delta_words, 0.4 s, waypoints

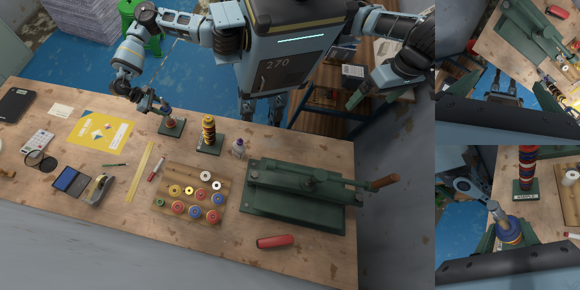R -251 821 568, 71 70 -2, -3 0 -100, 47. L 415 489 358, 0 100 0, -98 0 -20, 110. Base. Camera 985, -1 91 42, 100 1 0

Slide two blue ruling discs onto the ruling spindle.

R right 1 down 87 tipaway 0 close 10 L up 1 tipaway 0 B500500500
